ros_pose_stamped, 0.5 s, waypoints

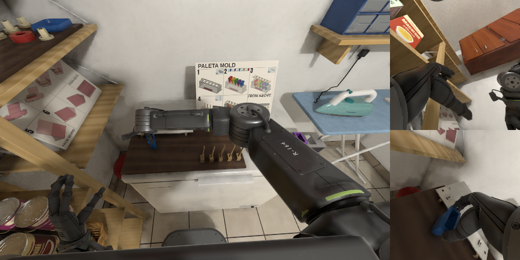R 516 177 94, 0 0 -100, 94 35 0, 56, tips 13 4 105, 20 73 106, 5 73 105, -8 34 55, -18 33 49. L 263 271 214, 99 -15 6, 1 -30 -95, 81, tips 13 10 103, 18 -89 104, 3 -90 105, -11 -90 102, -24 -88 86. Base. Head -3 50. Camera 128 -2 587, 64 -3 -77, -5 -100 0
right_pose: {position: {x: 0.5156, y: 0.1769, z: 0.0936}, orientation: {x: -0.569, y: -0.823, z: 0.001, w: 0.001}}
right_gripper: {position: 0.0561}
right_thumb: {thumb_x: 0.0127, thumb_y: 0.0040, thumb_z: 0.1046}
right_index: {index_x: 0.0203, index_y: 0.0727, index_z: 0.1057}
right_middle: {middle_x: 0.0055, middle_y: 0.0726, middle_z: 0.1054}
right_ring: {ring_x: -0.0082, ring_y: 0.0337, ring_z: 0.0552}
right_little: {little_x: -0.0182, little_y: 0.0328, little_z: 0.0495}
left_pose: {position: {x: 0.2629, y: 0.2709, z: 0.2140}, orientation: {x: -0.520, y: 0.449, z: -0.616, w: 0.385}}
left_gripper: {position: 0.0806}
left_thumb: {thumb_x: 0.0126, thumb_y: 0.0104, thumb_z: 0.1033}
left_index: {index_x: 0.0177, index_y: -0.0891, index_z: 0.1042}
left_middle: {middle_x: 0.0033, middle_y: -0.0896, middle_z: 0.1052}
left_ring: {ring_x: -0.0105, ring_y: -0.0901, ring_z: 0.1021}
left_little: {little_x: -0.0236, little_y: -0.0879, little_z: 0.0857}
base: {forward: 0.0000, left: 0.0000, turn_left: 0.000}
head: {pan: -0.050, tilt: 0.880}

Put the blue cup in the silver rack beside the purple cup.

right_pose: {position: {x: 0.5155, y: 0.1753, z: 0.1138}, orientation: {x: -0.569, y: -0.822, z: 0.001, w: 0.001}}
right_gripper: {position: 0.0393}
right_thumb: {thumb_x: 0.0137, thumb_y: 0.0215, thumb_z: 0.1036}
right_index: {index_x: 0.0198, index_y: 0.0654, index_z: 0.1057}
right_middle: {middle_x: 0.0055, middle_y: 0.0638, middle_z: 0.1041}
right_ring: {ring_x: -0.0082, ring_y: 0.0337, ring_z: 0.0518}
right_little: {little_x: -0.0176, little_y: 0.0328, little_z: 0.0465}
left_pose: {position: {x: 0.2633, y: 0.2712, z: 0.2138}, orientation: {x: -0.520, y: 0.449, z: -0.616, w: 0.386}}
left_thumb: {thumb_x: 0.0127, thumb_y: 0.0103, thumb_z: 0.1033}
left_index: {index_x: 0.0177, index_y: -0.0890, index_z: 0.1043}
left_middle: {middle_x: 0.0033, middle_y: -0.0895, middle_z: 0.1053}
head: {pan: -0.047, tilt: 0.880}
